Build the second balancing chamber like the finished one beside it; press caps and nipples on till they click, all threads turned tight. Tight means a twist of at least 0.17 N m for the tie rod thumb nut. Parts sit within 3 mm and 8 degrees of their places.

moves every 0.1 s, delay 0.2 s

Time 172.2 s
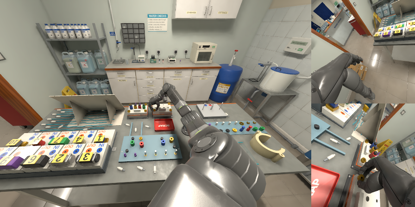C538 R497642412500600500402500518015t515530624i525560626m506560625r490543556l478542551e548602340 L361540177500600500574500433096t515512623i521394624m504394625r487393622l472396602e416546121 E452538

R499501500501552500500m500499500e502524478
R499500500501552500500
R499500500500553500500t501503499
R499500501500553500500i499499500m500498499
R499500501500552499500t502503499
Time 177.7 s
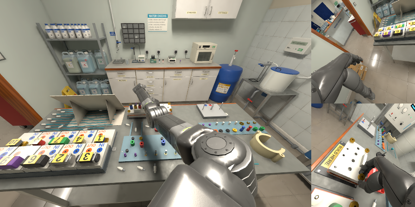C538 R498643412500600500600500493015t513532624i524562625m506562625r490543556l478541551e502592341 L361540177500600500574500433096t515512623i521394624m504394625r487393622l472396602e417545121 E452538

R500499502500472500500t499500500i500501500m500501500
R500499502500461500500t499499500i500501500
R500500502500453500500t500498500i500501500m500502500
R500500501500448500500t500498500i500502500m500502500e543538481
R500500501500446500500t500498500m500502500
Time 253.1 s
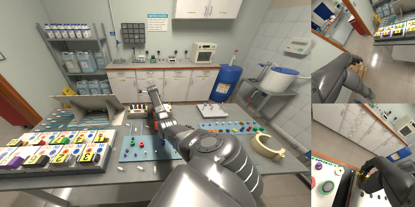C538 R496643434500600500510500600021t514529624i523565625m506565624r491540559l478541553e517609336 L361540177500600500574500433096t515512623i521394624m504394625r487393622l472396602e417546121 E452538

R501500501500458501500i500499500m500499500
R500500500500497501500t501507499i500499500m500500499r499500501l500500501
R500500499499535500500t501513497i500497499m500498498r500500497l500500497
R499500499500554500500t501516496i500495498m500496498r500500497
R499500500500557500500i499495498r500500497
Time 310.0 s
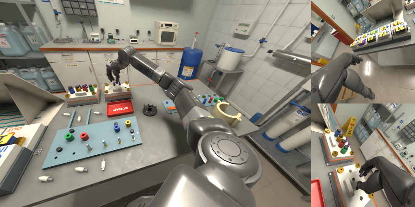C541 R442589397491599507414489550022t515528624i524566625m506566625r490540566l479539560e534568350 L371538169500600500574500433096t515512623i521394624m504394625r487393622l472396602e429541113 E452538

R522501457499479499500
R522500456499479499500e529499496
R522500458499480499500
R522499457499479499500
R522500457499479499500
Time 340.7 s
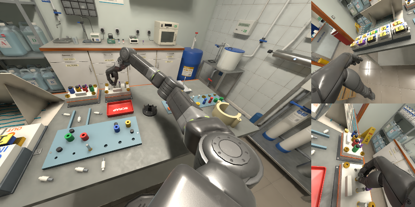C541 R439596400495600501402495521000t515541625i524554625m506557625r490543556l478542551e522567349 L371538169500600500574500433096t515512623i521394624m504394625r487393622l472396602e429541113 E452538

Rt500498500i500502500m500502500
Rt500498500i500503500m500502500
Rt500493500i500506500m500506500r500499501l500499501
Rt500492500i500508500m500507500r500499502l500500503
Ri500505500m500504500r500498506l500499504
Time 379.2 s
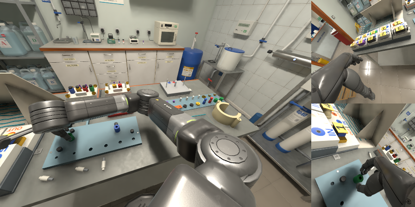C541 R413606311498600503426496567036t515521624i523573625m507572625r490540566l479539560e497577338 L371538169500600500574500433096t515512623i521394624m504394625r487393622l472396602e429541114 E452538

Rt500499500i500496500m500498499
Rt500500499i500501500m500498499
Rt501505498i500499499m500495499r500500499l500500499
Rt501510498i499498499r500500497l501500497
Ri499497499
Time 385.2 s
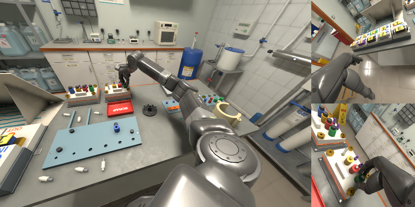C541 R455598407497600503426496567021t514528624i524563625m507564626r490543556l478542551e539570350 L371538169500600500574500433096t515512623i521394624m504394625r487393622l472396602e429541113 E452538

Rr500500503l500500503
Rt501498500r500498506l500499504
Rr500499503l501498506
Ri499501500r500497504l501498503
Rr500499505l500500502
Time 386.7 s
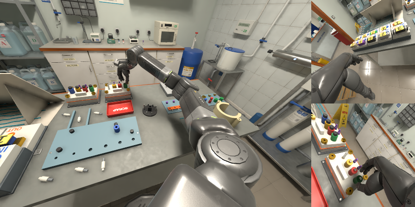C541 R455590403497600503424496565033t515523624i523571625m506571625r490540566l478539559e539567350 L371538169500600500574500433096t515512623i521394624m504394625r487393622l472396602e429541113 E452538

R505499447499483500500
R504500446499482500500
R504500447499482500500
R504500447499482500500
R504500446499483500500
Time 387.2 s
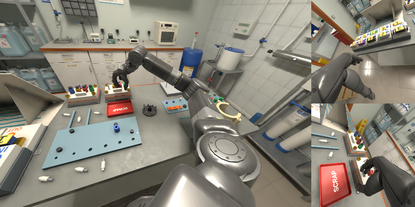C541 R457587377497600502408496539036t515521624i523572625m506573625r490540566l479539560e551567349 L371538169500600500574500433096t515512623i521394624m504394625r487393622l472396602e429542113 E452538

R504500446499482500500
R504501446499482500500
R504500446499482500500
R504503449499482500500
R504509452499481500500e501501499
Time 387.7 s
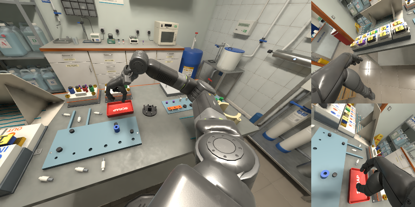C541 R459587348496600501400496509036t515521624i523572625m506573625r490540566l479539560e557568348 L371538169500600500574500433096t515512623i521394624m504394625r487393622l472396602e429542113 E452538

R503519460499485500500
R502530469499490500500
R502535479
R501531490500498500500
R501521497
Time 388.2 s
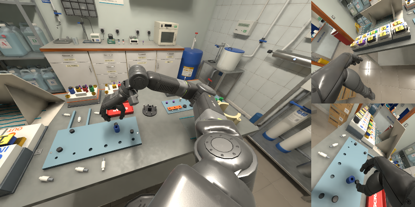C541 R460597327497600499402496483036t515521624i523572625m506573625r490540566l479539560e558571347 L371538169500600500574500433096t515512623i521394624m504394625r487393622l472396602e429542114 E452538

hold
R500501501
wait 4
R499500502
hold
R500500502
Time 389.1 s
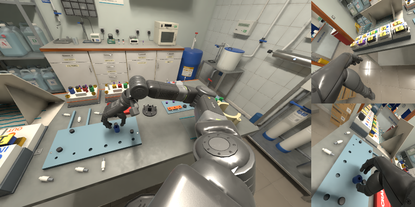C541 R461604325496600500402496482036t515521624i523572625m506573625r490540566l479539560e560574346 L371538169500600500574500433096t515512623i521394624m504394625r487393622l472396602e429542113 E452538

hold
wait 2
R500505500
R500511500t500502500i500499500m500498500
R500512500t500508500i500493500m500492500
R500510501t500511500i500489500m500489500
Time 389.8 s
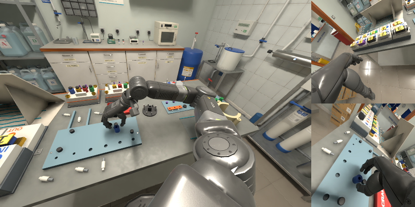C541 R460605325496600500402496482036t515521624i523572625m506573625r490540566l479539560e560574346 L371538169500600500574500433096t515512623i521394624m504394625r487393622l472396602e429542113 E452538

R500506501t500510500i500489500m500490500
Rt500503500i500499500m500499500l500500499
Rt501506498i500500499m500499499r500500497l500500498
Rt501507497l501500497
Rt501508498i499496499m500495498r500500497
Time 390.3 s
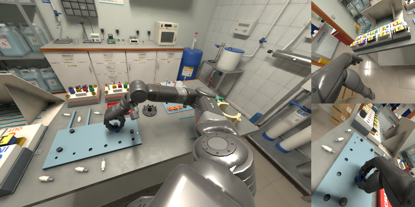C541 R460609325496600500402496482021t515529625i524564625m506564625r490540566l479539559e561575346 L371538169500600500574500433096t515512623i521394624m504394625r487393622l472396602e429542114 E452538

Ri499495499r500500497l501501497
Rr500500497
R500493501r500500497l500500498
R499479502t500507498r500500497l500500498
R497465506
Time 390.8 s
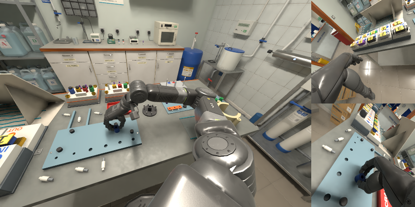C541 R461609325497600500402497482019t515530624i523564625m506564625r490540561l479540555e561575346 L371538169500600500574500433096t515512623i521394624m504394625r487393622l472396602e429542113 E452538

R495456511m500496499r500501497l500501498
R492454519500503500500
R488457529500507500500
R484468537499510499500r500501499l500501499
R481479543499513500500e480490505
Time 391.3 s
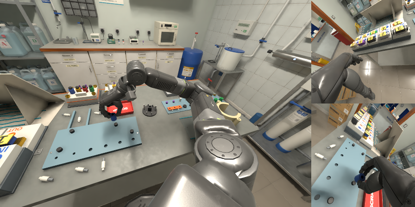C541 R458589331496600500401496485019t515530624i523564625m506564625r490541557l478540552e555571348 L371538169500600500574500433096t515512623i521394624m504394625r487393622l472396602e429542113 E452538

R480488547500514500500
R480494549501514500500r499501499l500501499
R479498549501513500500
R479500549501513500500
R479501549501513500500
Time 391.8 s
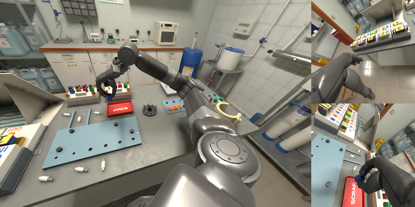C541 R448580354497600500400497508019t515530624i523564625m506564625r490542556l478542551e545566350 L371538169500600500574500433096t515512623i521394624m504394625r487393622l472396602e429541113 E452538

R479500550501513501500
R479500549501512501500
R479500549501512501500
R479501548501513500500
R480503546501513500500e466486495
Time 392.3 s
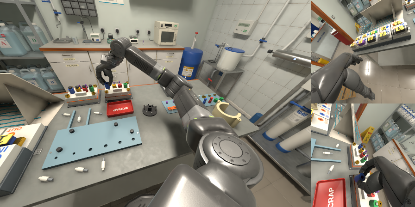C541 R437581379497600500405497530019t515530624i523564625m506564625r490542556l478542551e531565351 L371538169500600500574500433096t515512623i521394624m504394625r487393622l472396602e429541113 E452538

R484508538501511500500
R491514523
R497515511
R500509504501501501500
hold
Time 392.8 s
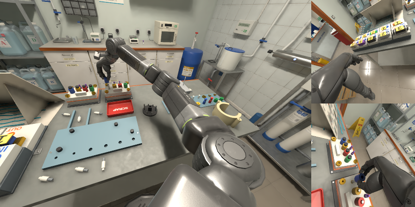C541 R429585397498600501411498546019t515530624i523564625m506564625r490542556l478542551e516560348 L371538169500600500574500433096t515512623i521394624m504394625r487393622l472396602e429541113 E452538

hold
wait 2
R501499501
R502500501t500512497i500495499m500493498r500501500
R503502500t501516495i499493498m499492496
R503503500
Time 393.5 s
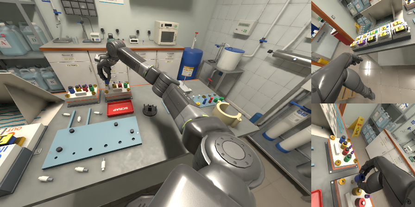C541 R429586398497600501411497546019t515530624i523564625m506564625r490542556l478542551e516561348 L371538169500600500574500433096t515512623i521394624m504394625r487393622l472396602e429541113 E452538

R502502500t501516495i499493498m499491496
R501502500m500492497
R501504500
R501504501
R501502501
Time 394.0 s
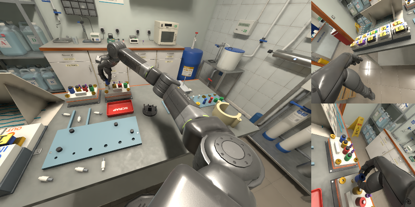C541 R430588398497600501411497546018t515531624i524564625m506563624r490543556l478542551e517562348 L371538169500600500574500433096t515512623i521394624m504394625r487393622l472396602e429541113 E452538

R501500500
hold
hold
hold
hold
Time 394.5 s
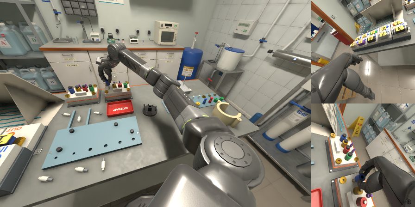C541 R430589398497600501411497546018t515531624i524564625m506564625r490543556l478542551e517563348 L371538169500600500574500433096t515512623i521394624m504394625r487393622l472396602e429541113 E452538

hold
R502499499
hold
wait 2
R501507501
R501516500
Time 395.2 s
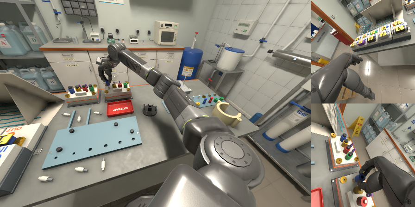C541 R430589398497600501411497546018t515531624i524564625m506564625r490543556l478542551e517563348 L371538169500600500574500433096t515512623i521394624m504394625r487393622l472396602e429541113 E452538

R501520500
R501517501t501512497i499494499m500494498
R501509501t500504499i500498499m500498499
R501503500t500499500i500501500m500501500
Rt500499500m500501500
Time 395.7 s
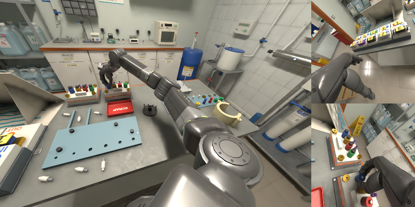C541 R430596398497600501411497546018t515531624i524564625m506564625r490543556l478542551e518567348 L371538169500600500574500433096t515512623i521394624m504394625r487393622l472396602e429541113 E452538

Rt500498500i500502500m500502500
Rt500498500i500503500m500502500
Rt500497500i500503500m500503500
Rm500502500r500500501l500500501
Rt500498500r500500503l500498503
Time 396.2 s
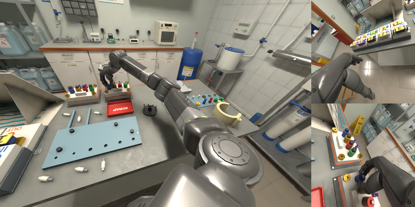C541 R430597398497600501411497546023t515528624i524566625m506566625r490543556l478542551e518568348 L371538169500600500574500433096t515512623i521394624m504394625r487393622l472396602e429541113 E452538

Ri500501500m500501500r500499504l501498505
Rt500499500r500498507l501499503
Rl501499504
Rr500500503l501499504
Rr500500502
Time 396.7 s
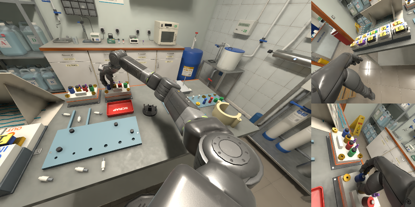C541 R430597398497600501411497546029t515525624i524569625m506569625r490541562l478540555e518567348 L371538169500600500574500433096t515512623i521394624m504394625r487393622l472396602e429541113 E452538

Rr500500502l500500502
Rl500500501
R502492500
R502479498
R508472490500497500500
R517475476500491500500
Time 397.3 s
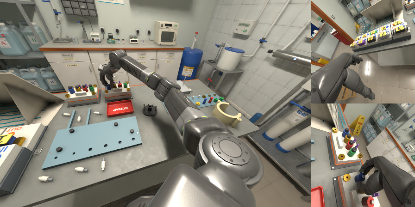C541 R430596398497600501411497546029t515525624i524569625m506569625r490541566l478539559e518567348 L371538169500600500574500433096t515512623i521394624m504394625r487393622l472396602e429541113 E452538

R525484465500487500500e536501506
R529493460500485500500
R531498457500484500500
R531501456499483500500
R530500456499484500500
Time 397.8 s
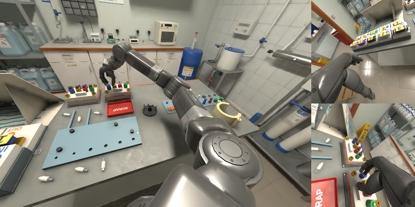C541 R439586385496600502405496532029t515525624i524569625m506569625r490541566l478539559e531566350 L371538169500600500574500433096t515512623i521394624m504394625r487393622l472396602e429542113 E452538

R530500455499484499500
R530500456499484499500
R530500456499484500500
R531500456499484500500e532495494
R530501456499484499500
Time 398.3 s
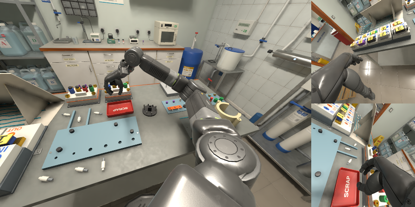C541 R454587362497600501400496504029t515525624i524569625m506569625r490541566l478539559e550569349 L371538169500600500574500433096t515512623i521394624m504394625r487393622l472396602e429542113 E452538

R530502456499483499500
R530504456498483500500
R528509459499483500500
R525517463499483500500
R520527470499487500500
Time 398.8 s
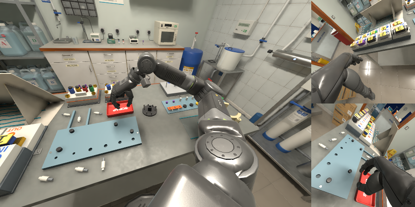C541 R469587338496600500403497475029t515525624i524569625m506569625r490541566l478539559e566567345 L371538169500600500574500433096t515512623i521394624m504394625r487393622l472396602e429541113 E452538

R515538478499493500500
R509540487
R504532494
R501521498
R500509501
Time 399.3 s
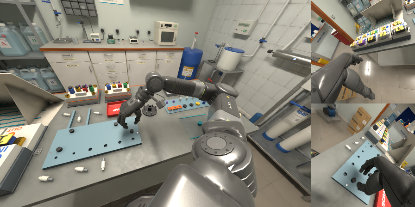C541 R479602324496600499409496458029t515525624i524569625m506569625r490541566l478539559e577566340 L371538169500600500574500433096t515512623i521394624m504394625r487393622l472396602e428542114 E452538

hold
hold
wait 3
R498500501
hold
hold
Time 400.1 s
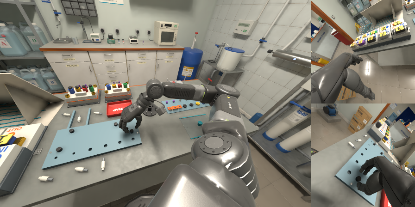C541 R479608324496600499409496458029t515525624i524569625m506569625r490541566l478539559e578566339 L371538169500600500574500433096t515512623i521394624m504394625r487393622l472396602e428542113 E452538

hold
R500509501t500504500i500496500m500496500
R500517501
R500514501i500496500m500496500
Rt500503500i500496500m500495500
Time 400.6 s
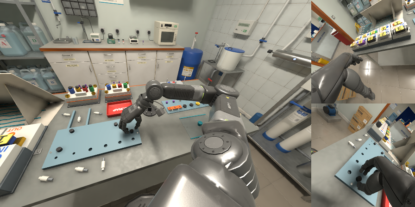C541 R479610324497600499409496458025t515527624i524567625m506567625r490541566l478539559e578567340 L371538169500600500574500433096t515512623i521394624m504394625r487393622l472396602e428542114 E452538

Rt500503500i500496500
Rt500503500i500495500m500495500
Rt500503500i500495500m500495500
Rt500503500i500495500m500495500
Rt500499500i500495500m501500500
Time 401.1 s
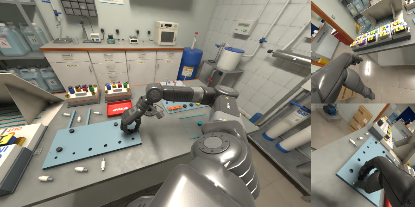C541 R479612324497600499409496458015t515531624i524560625m506560625r490541566l478539559e578568339 L371538169500600500574500433096t515512623i521394624m504394625r487393622l472396602e428542113 E452538

R499493501i499495500m500501500
R499480502t500504499i499499499m500497499
R498465506t501510498i499499499m500495499r500500498l501500498
R496456512t501508499i500500499m500497499r500500497
R494455519500503499500m500497499l501500497e486495508
